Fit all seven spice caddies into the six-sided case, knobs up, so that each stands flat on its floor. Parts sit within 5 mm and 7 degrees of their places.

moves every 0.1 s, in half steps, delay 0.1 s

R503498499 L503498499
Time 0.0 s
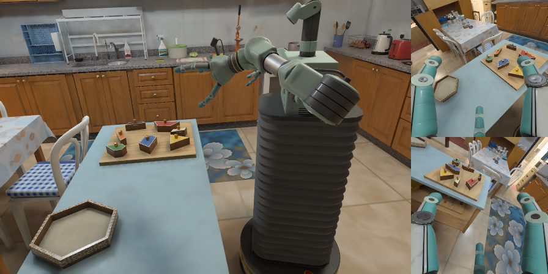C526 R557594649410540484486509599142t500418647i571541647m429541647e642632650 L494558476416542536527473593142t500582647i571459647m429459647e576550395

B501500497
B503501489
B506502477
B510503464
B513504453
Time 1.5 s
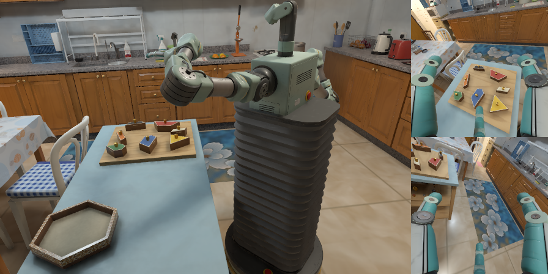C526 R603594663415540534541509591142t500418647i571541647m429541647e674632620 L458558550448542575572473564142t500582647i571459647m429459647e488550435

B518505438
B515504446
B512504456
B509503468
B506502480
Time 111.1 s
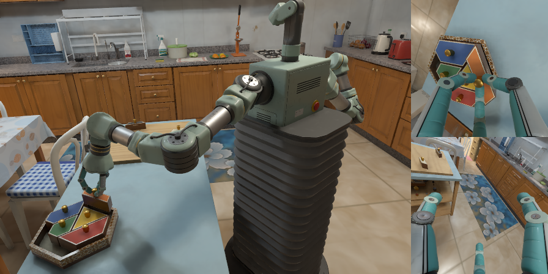C526 R620593628421540547554509583142t500418647i571541647m429541647e684631572 L409637432472596494527514595013t500514645i513493645m488494645e488586404

L501508498503498499500
L501508498
L501508498t501487493m514508492
L501508498
L499510497
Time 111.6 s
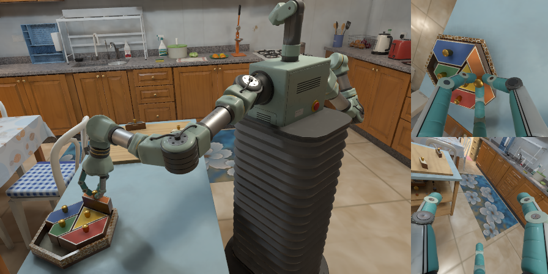C526 R620593628421540547554509583142t500418647i571541647m429541647e684631572 L409639432473596495527513595013t500514645i513493645m488494645e488586404

L499510497
L499510497
L499510497
L501510498e501512503
L502510501
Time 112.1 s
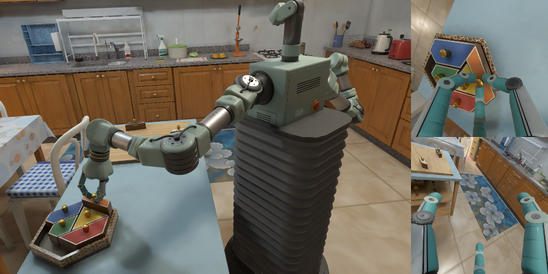C526 R620593628421540547554509583142t500418647i571541647m429541647e684631572 L408642431473596495527513595013t500514645i513493645m488494645e488587404

L502510501
L503512499
L503512499
L503512499
L503510499
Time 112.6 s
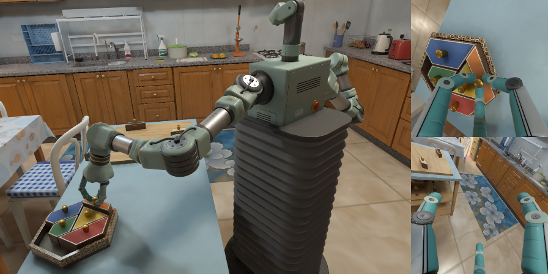C526 R620593628421540547554509583142t500418647i571541647m429541647e684631572 L408645431473596495527513595013t500514645i513493645m488494645e488589405

L503510499
L503510499
L502510501e501496498
L502510501e498494499
Le499488497
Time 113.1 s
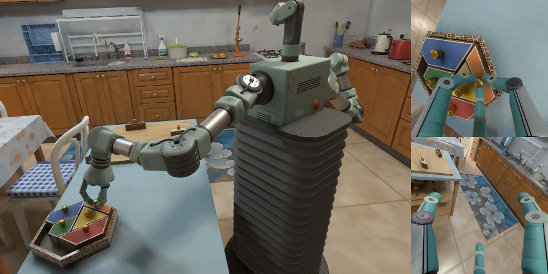C526 R620593628421540547554509583142t500418647i571541647m429541647e684631572 L408648431473596495527513596013t500514645i513493645m488494645e488589405

hold
hold
L503500499
hold
hold
L503496499
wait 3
L500498500t501490495i488508493m510507494
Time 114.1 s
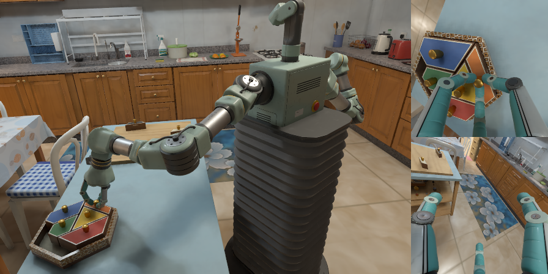C526 R620593628421540547554509583142t500418647i571541647m429541647e684632572 L408649432473596495527513595013t500514645i513493645m487494645e488588405

Lt500497498i496503498m504502498
Lt500501500i501500500m499500500
Lt500502500i502499500m498499500
Lt500503500i502499500m498498500
Lt500502500
Lm499499500
hold
L503494499t500502500i501499500m498499500
L504482500t500502501i501499501m498498501
L504466502t500505501i504497501m496497501
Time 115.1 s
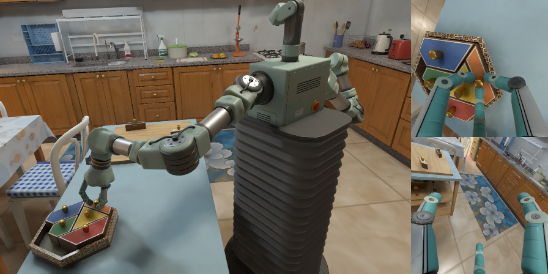C526 R620593628421540547554509583142t500418647i571541647m429541647e684632572 L408649432472596495527513595020t500518646i516491645m484491646e487588405

L501438512500506500500
L498416528501514498500e485472504
L493412569502528496500m498499500e468466516
L488426609502538496500e447466533
L484446642502546496500e432462548
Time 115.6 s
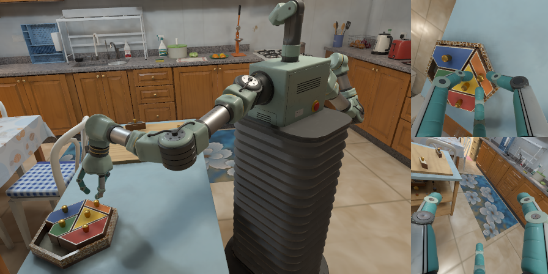C526 R620593628421540547554509583142t500418647i571541647m429541647e684632572 L408637436473596497533512594030t500523647i520488646m480489647e486583405

L483466657502550496500e424462560
L481482663502552496500e423460568
L481490663503554497500
L481496663504556500500
L483496662504558500500
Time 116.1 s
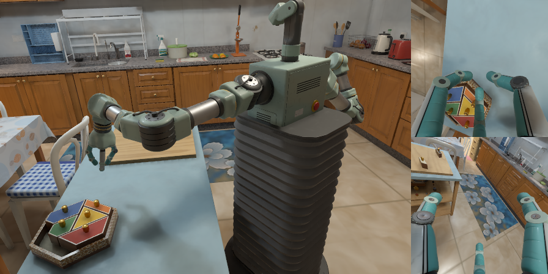C526 R620593628421540547554509583142t500418647i571541647m429541647e684632572 L403630471477597508567510573031t500523647i520488646m480488647e467573421

L483496664505558502500
L483496664507558503500
L483498664506558505500
L483498664507558508500e446468618
L483498664507556508500
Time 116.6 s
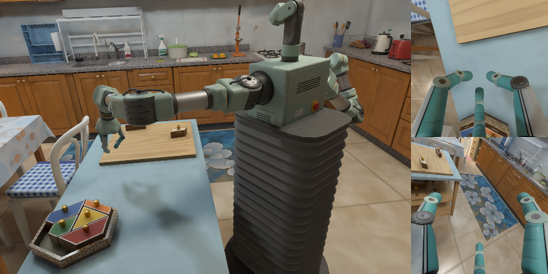C526 R620593628421540547554509583142t500418647i571541647m429541647e684632572 L399630502481596519590509544031t500523647i520488646m480488647e456566438

L481496663508554510500
L481498663508552510500
L482502659508550510500
L484506646507544510500
L486510628507536510500
